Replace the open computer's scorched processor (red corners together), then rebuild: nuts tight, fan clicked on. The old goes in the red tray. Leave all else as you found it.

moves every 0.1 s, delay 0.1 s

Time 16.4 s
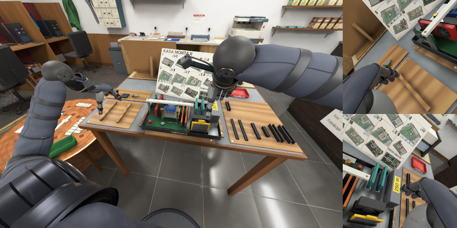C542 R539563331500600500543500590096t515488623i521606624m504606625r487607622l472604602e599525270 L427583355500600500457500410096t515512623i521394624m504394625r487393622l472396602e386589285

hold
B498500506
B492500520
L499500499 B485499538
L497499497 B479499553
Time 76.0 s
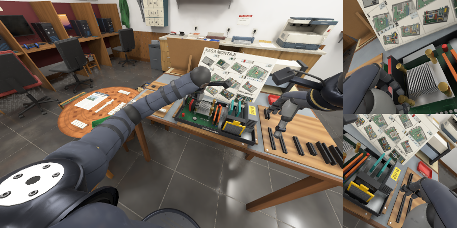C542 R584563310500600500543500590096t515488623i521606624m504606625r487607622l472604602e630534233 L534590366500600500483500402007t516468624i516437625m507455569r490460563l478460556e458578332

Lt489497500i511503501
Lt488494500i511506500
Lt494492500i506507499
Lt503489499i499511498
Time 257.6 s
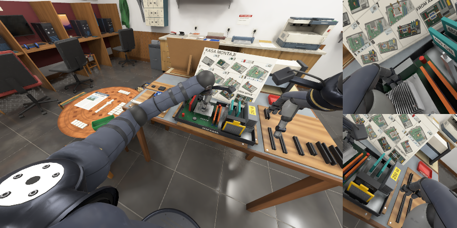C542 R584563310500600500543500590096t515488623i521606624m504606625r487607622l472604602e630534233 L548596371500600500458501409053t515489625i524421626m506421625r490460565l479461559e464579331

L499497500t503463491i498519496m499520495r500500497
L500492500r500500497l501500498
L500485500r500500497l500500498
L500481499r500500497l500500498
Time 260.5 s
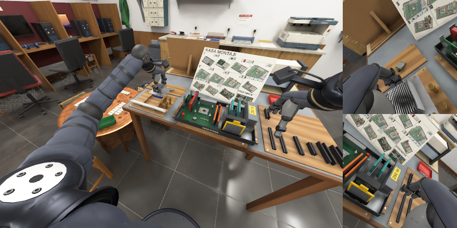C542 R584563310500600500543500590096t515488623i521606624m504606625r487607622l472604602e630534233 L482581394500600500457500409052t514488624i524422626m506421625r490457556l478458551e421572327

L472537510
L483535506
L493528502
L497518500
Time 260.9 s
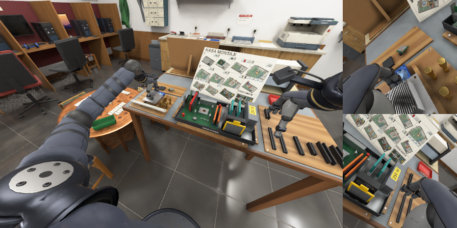C542 R584563310500600500543500590096t515488623i521606624m504606625r487607622l472604602e630534233 L472597398500600500457500410052t514488624i524422626m506421625r490457556l478458551e411577321

L500508500
hold
hold
L500499499
L500500499t503470494i499515497m500516495
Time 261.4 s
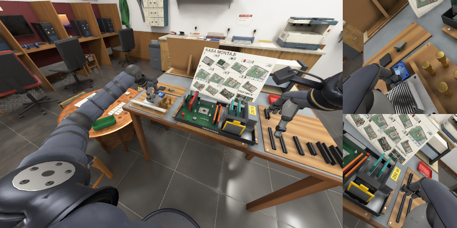C542 R584563310500600500543500590096t515488623i521606624m504606625r487607622l472604602e630534233 L471600398500600501457500409052t514488624i524422626m506421625r490457556l478458551e410579319

Lt501488499i500506499m500506498
Lt500501500i500499500m500499500
L500499500t500502500i500498500m500498500
Lt500502499i500497500m500497500
Lt500503499i500496500m500496500
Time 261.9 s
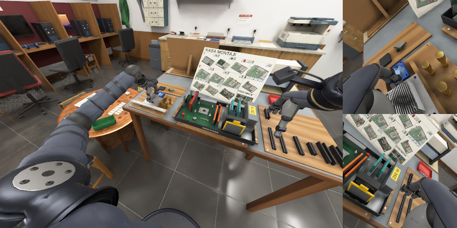C542 R584563310500600500543500590096t515488623i521606624m504606625r487607622l472604602e630534233 L471600398500600501458500409056t514491624i524420626m506420625r490457556l478458551e410579319

Lt500509499i500490500m500490500r500500503l500501501
Lt501508500i500490500m500490500r500500504l501502505
Lt501505501m500493500r500501503l500501504
Lt501500501r500502506l500501503
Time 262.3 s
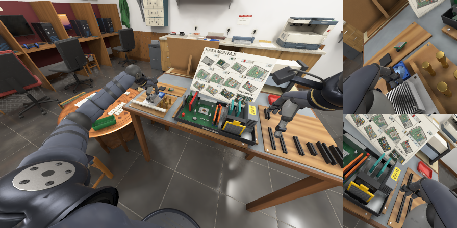C542 R584563310500600500543500590096t515488623i521606624m504606625r487607622l472604602e630534233 L471600398500600501458500409072t514498624i524411626m506411625r490457559l478459552e410579319

Ll501502503
Lr500500503l501502503
L500499500r500500502
L500494500
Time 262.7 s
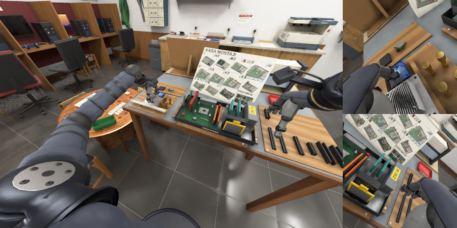C542 R584563310500600500543500590096t515488623i521606624m504606625r487607622l472604602e630534233 L471600398500600500458500409075t515498624i524408625m506409625r490459564l479462557e410579319

L500488500l500499501
L500484499r500501501
L500484499l500499501
L500489500l500500501e499492502
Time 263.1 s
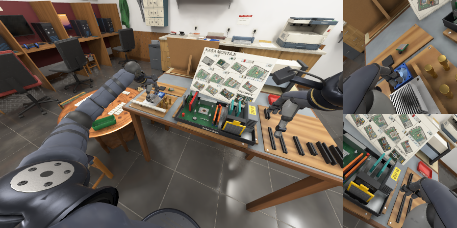C542 R584563310500600500543500590096t515488623i521606624m504606625r487607622l472604602e630534233 L471596398500600501458500409075t515498625i524408625m506409625r490459565l479461558e411577320

Le499495501
hold
hold
L508491497500505500500t500497500i500503500m500503500
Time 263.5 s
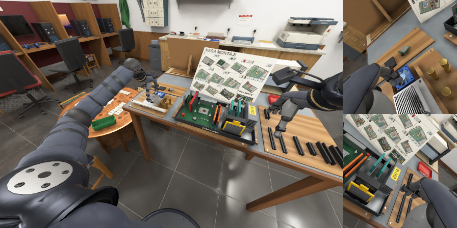C542 R584563310500600500543500590096t515488623i521606624m504606625r487607622l472604602e630534233 L471594398500600500458500409075t515498625i524408625m506409625r490460566l478461559e411575321

L516483494500510500500t500496500i500505500m500505500
L524480491500514500500t500496500m500505500
L528483490500517500500t500496500i500505500m500505500
L531486489500518500500t500496500i500505500m500505500
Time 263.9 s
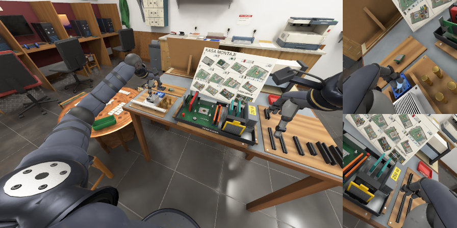C542 R584563310500600500543500590096t515488623i521606624m504606625r487607622l472604602e630534233 L477588396500600501446500416067t515495624i524413625m506413625r490460566l478461559e414574323

L531488489500518500500t500496500
L531489489500518500500t499500500i499500500m500501500
L531490488500518500500t500492500i499504500m500504500r500500499l500499499
L531491488500519499500t500498500i500501500m501500500r499500500l501500500
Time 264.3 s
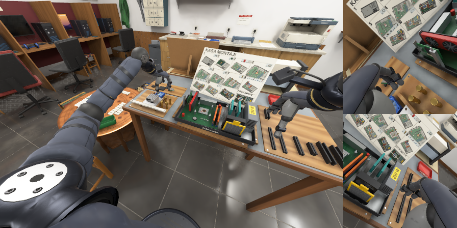C542 R584563310500600500543500590096t515488623i521606624m504606625r487607622l472604602e630534233 L491582391500600501426500433059t515491625i524417625m506417625r490460566l478461559e422573328

L531492489500519499500t501494500i500504500m500503500r500500499
L531493489499518500500t500501500i501499500m500498500r500500501
L531493489500518500500
L531495489500518500500t500502500i500498500
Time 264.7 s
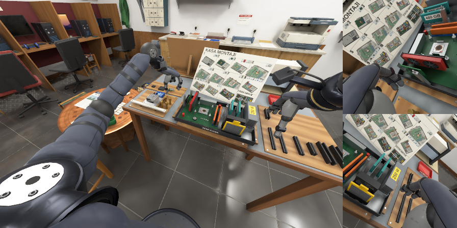C542 R584563310500600500543500590096t515488623i521606624m504606625r487607622l472604602e630534233 L504579386500600500410500456052t515487625i523420626m506419625r490460566l479461559e432571332

L531496489500518500500
L531497489500519500500
L531498489500519500500
L531499489500518499500
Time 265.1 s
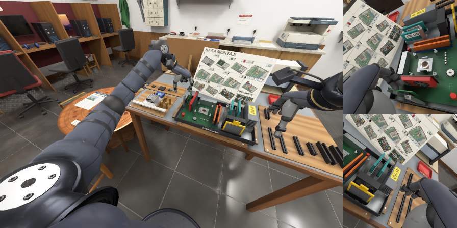C542 R584563310500600500543500590096t515488623i521606624m504606625r487607622l472604602e630534233 L518577382500600500401500483056t515488625i524418626m506417625r490460566l479461559e444569334

L531501488500518500500
L531502489500518500500
L531504489500518500500
L531509489500518500500
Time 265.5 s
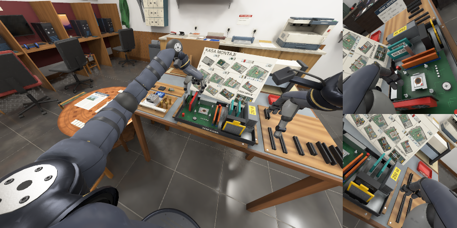C542 R584563310500600500543500590096t515488623i521606624m504606625r487607622l472604602e630534233 L531577377500600500401500510056t515488625i523418626m506417625r490460566l479461559e457566335

L530514488500518500500
L527523490500516500500
L522531492500513500500
L512531496500507500500
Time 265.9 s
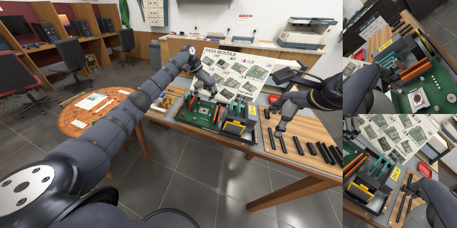C542 R584563310500600500543500590096t515488623i521606624m504606625r487607622l472604602e630534233 L544584372500600500407500536056t515488625i523418626m506417625r490460566l479461559e470564334

L504525499
L500521500500500499500
L500520499
L500519500500500500500
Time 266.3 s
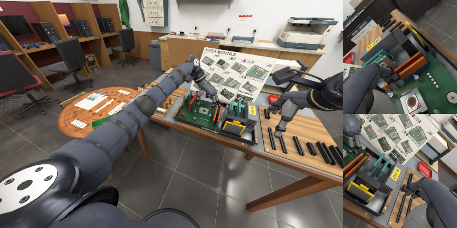C542 R584563310500600500543500590096t515488623i521606624m504606625r487607622l472604602e630534233 L547596371501600500409501542056t515488625i523418626m506417625r490460566l479461559e473570332

L500518500
L500511500
hold
hold
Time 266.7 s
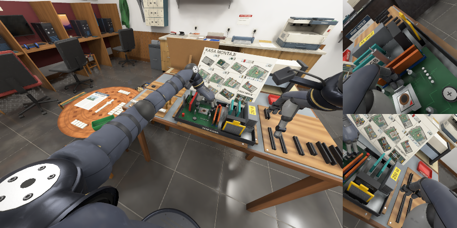C542 R584563310500600500543500590096t515488623i521606624m504606625r487607622l472604602e630534233 L547603371500600500409500542056t515488625i523418626m506417625r490460566l479461559e473573331

hold
L500500500
Lt500495500i500505500m500505500
hold
Lt500495500i500505500m500505500
Lt500501500i500500499m500502500
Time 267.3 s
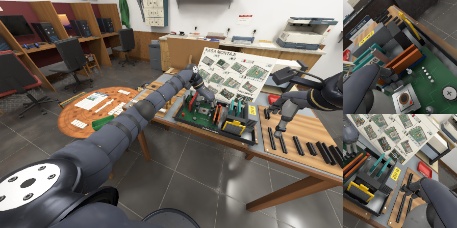C542 R584563310500600500543500590096t515488623i521606624m504606625r487607622l472604602e630534233 L547603371500600500409500542050t515486625i524421626m506420625r490460566l479461559e473573331

Lt500496500i500502500r500500499
Lt500491499i500504500m500503499r500500497l500499498
Lt501487498i500506500m500505499l500500497
Lr500500497
L500497500t501488498i499507499m500507499r500500497l501500497
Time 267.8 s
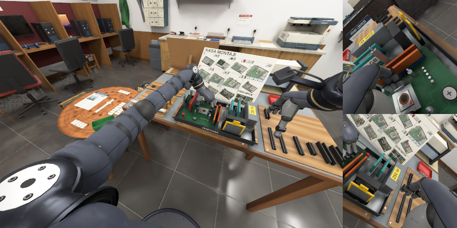C542 R584563310500600500543500590096t515488623i521606624m504606625r487607622l472604602e630534233 L547603371500600500409500542048t515484624i524422626m506421625r490460564l479461557e473573331

L500491500r500500497
L500484499r500500497l501499498e498490503
L500480499r500500497l500500498
L499478500
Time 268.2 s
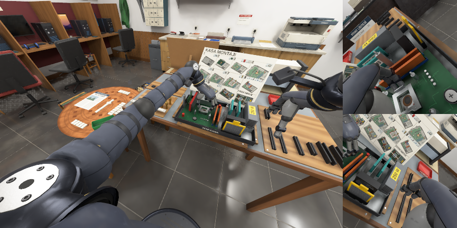C542 R584563310500600500543500590096t515488623i521606624m504606625r487607622l472604602e630534233 L547598371500600500409500542047t515485624i523422625m507422625r490460560l479460554e472571332

L500478500r500499497l500500498
L500483500
L500492500
Lr499499499l500499499
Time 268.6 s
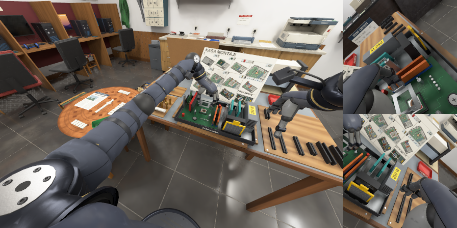C542 R584563310500600500543500590096t515488623i521606624m504606625r487607622l472604602e630534233 L547590371500600500409500542047t515485624i523422625m507422625r490459557l479460552e473566333

hold
hold
L494488502500497500500r500499499l500499499
L486477506500494500500
L475474512500489500500
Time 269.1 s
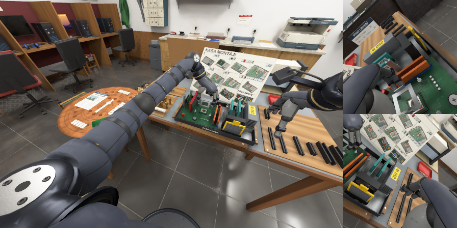C542 R584563310500600500543500590096t515488623i521606624m504606625r487607622l472604602e630534233 L546588371500600500409500540047t515485624i523422625m507422626r490459557l478459551e472565333

L467479515500484500500
L462484518500482500500
L462489518500482500500
L463492518500482500500
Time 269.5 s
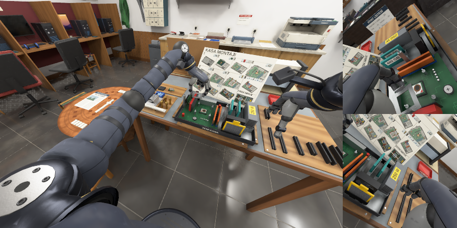C542 R584563310500600500543500590096t515488623i521606624m504606625r487607622l472604602e630534233 L534579378500600500402500520047t515485624i523422625m507422626r490458556l478459551e461564335

L463494517500482500500
L463496517500482500500
L463498518500482501500e469501497
L463499518500482501500e470500496
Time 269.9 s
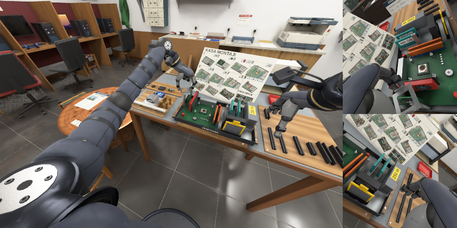C542 R584563310500600500543500590096t515488623i521606624m504606625r487607622l472604602e630534233 L517576385501600500400501493047t515485624i523422625m507422626r490458556l478459551e447566335

L463500518500482500500
L463502517500482500500
L463503517500482500500
L463505517500482500500
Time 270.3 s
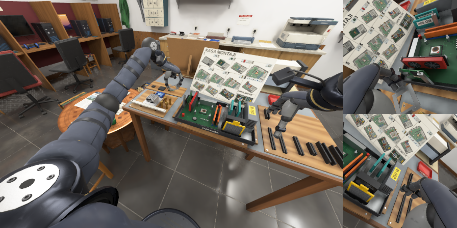C542 R584563310500600500543500590096t515488623i521606624m504606625r487607622l472604602e630534233 L501577393500600500406500466047t515485624i523422625m507422626r490458556l478459551e435567333

L463506518500482500500
L463507518500482501500
L463509518501482501500
L463511517501482500500
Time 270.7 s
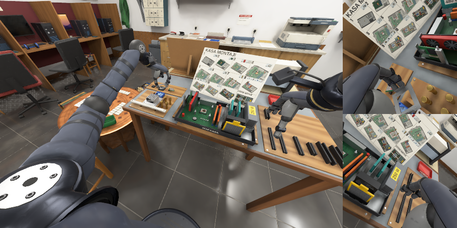C542 R584563310500600500543500590096t515488623i521606624m504606625r487607622l472604602e630534233 L485579400500600500418500442047t515485624i523422625m507422626r490458556l478459551e426568331

L462514517500482500500
L462517517500482500500
L463521518500482501500
L465528517500483501500
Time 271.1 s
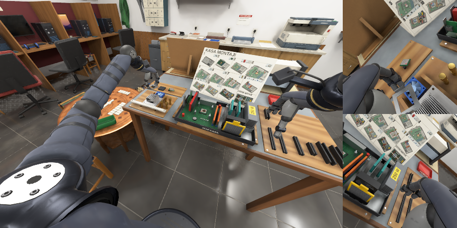C542 R584563310500600500543500590096t515488623i521606624m504606625r487607622l472604602e630534233 L469585408500600500437500423047t515485624i523422625m507422626r490458556l478459551e419570327

L467534516500484500500e486506491
L476537511501488500500e488509491
L485536507501493500500
L495528503500497500500
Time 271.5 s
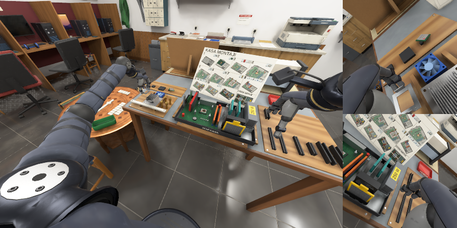C542 R584563310500600500543500590096t515488623i521606624m504606625r487607622l472604602e630534233 L455599414500600500456500410047t515485624i523422625m507422626r490458556l478459551e413573323

L499518500
L500508499
hold
L500502500500500501500
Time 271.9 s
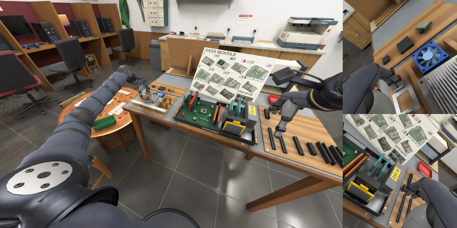C542 R584563310500600500543500590096t515488623i521606624m504606625r487607622l472604602e630534233 L454607415500600500459500409047t515485624i523422625m506422625r490458556l478459551e413576322

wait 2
Lt501491499i500504500m499504499r500499500
Lt500497500i500501500m500502500
L500501500t500501500i500499500m500499500r500501500
Lt500502500i500498500m500498500r500501500
Lt500503500i500496500m500496500
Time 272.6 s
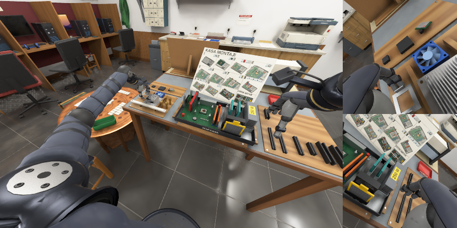C542 R584563310500600500543500590096t515488623i521606624m504606625r487607622l472604602e630534233 L454607415499600501459500409050t515487624i524422625m506422625r490458556l478459551e413576322

Lt500504500i500495500m500495500
Lt500504500i500493500m500493500r500500503l500501501
Lt500502500i500494500m500494500r500501503l500502505
Li500495500m500495500r500501507l500501504
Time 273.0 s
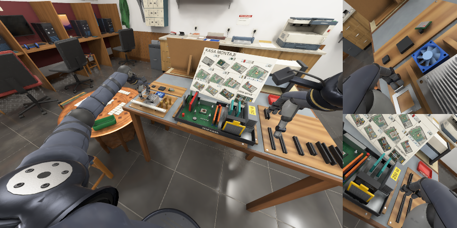C542 R584563310500600500543500590096t515488623i521606624m504606625r487607622l472604602e630534233 L454607415499600500459500409059t515491624i524417625m506417625r490459557l478459551e413576322

Ll501501506
hold
Lr500500502l501501504
L500499500m500500501r500500502l500500502
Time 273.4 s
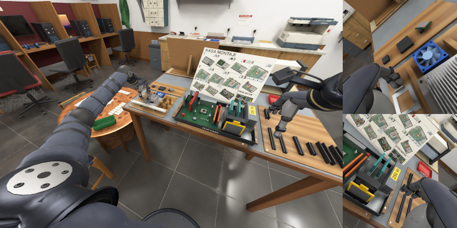C542 R584563310500600500543500590096t515488623i521606624m504606625r487607622l472604602e630534233 L454607415499600500459500409062t515491624i524414625m506414625r490460563l479461558e413576322

L500490500r500500502
L500482500i500501500l500500501
L500485500i500502500m500502500r500500501
hold
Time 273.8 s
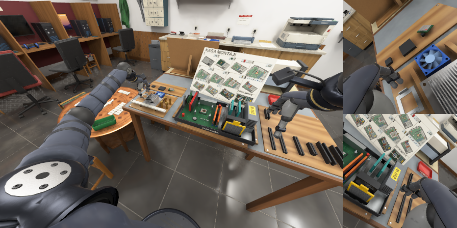C542 R584563310500600500543500590096t515488623i521606624m504606625r487607622l472604602e630534233 L454603415499600500459500409062t515491624i524414625m506414626r490460566l478461559e413575323

hold
Li500501500
hold
Ri499500500m500493500r500499500
Ri497500500m500467494r500480501l501492504
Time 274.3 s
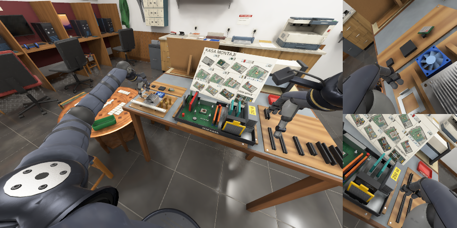C542 R584563310500600500543500590096t515488623i521606624m504606625r487607622l472604602e630534233 L454602415499600500459500409060t515491624i524416625m506415626r490460566l479461560e413574323

Ri495500500m501444473r501448487l503463506
Ri495500500m502448456r502437457l507439486
Rm502471460r502457447l507445457
Rm501491477r502484459l505472453
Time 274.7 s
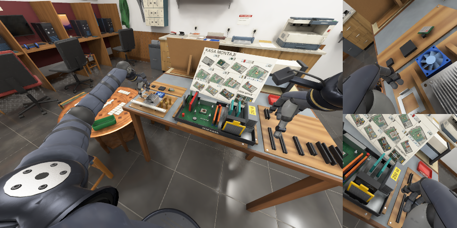C542 R584563310500600500543500590075t515488623i517605624m505552601r488556608l474567608e630534233 L454602415499600500459500409060t515491624i523416625m506415626r490460566l479461560e413574323

Rm501497492r501498486
Rm500499494r500500498l500501493
Rm500500496r500500498l500500498
Rr500500498l500500498
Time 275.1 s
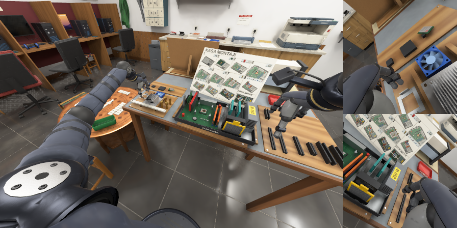C542 R584563310500600500543500590071t515488623i515605624m506543577r490539570l479539562e630534233 L454602415499600500459500409060t515491624i523416625m506415626r490460566l479461560e413574323

Rr500500498l500500498
Rr500500498
hold
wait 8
R493504512t500505502i500490502
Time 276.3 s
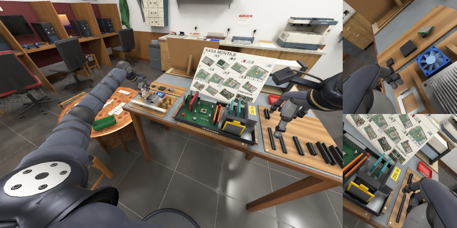C542 R584563310500600500543500590071t515488623i515605624m506543574r490540566l479539560e630534233 L454602415499600500459500409060t515491624i523416625m506415626r490460566l479461560e413574323

R485508525t500512501i500483498
R478513537t500511501i500484497
R474516543t500511499i500487489
R473518545t500509495i501488485
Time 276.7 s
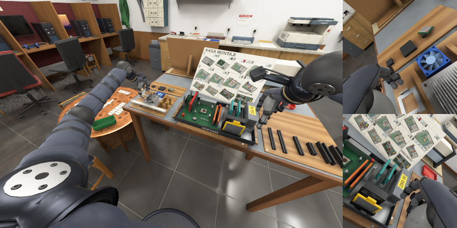C542 R577567322500600499543501590051t515499624i515588622m506543574r490540566l479539560e626534243 L454602415499600500459500409060t515491624i523416625m506415626r490460566l479461560e413574323

R473518546501499500500t500512488i501489487
R473519546t500512484i501491493
R472519546t500510487i500498498
R472520545t500506497i501496499
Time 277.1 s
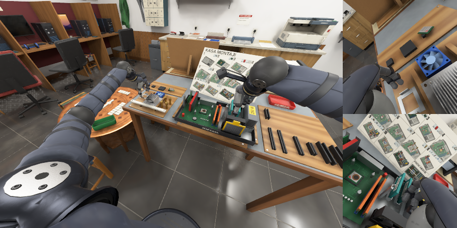C542 R565575342500600499542501591030t516514611i516574608m506543574r490540566l479539560e614537261 L454602415499600500459500409060t515491624i523416625m506415626r490460566l479461560e413574323

R473521545t500510500i502488496m500500498r500501498l500501498
R474523544t501503498i500499500m500501500r500501500l500501500
R475524543501499500500t500499497
R478527537i499506502m500500501r500500501l500500501
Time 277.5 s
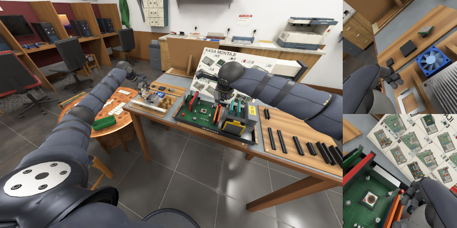C542 R553585361500600499542501591019t516522608i517568606m506544574r490540565l479539559e598541275 L454602415499600500459500409060t515491624i523416625m506415626r490460566l479461560e413574323

R483528530t501501499
R490525517
R497520506t501503500
R501518501
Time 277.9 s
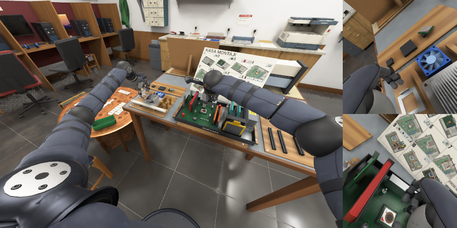C543 R547596371500600499541501591021t517521606i517572608m506544574r490540566l478539560e584547282 L454602415499600500459500409060t515491624i523416625m506415626r490460566l479461560e413574323

R501518500
R501518500
R500517500
R500510499
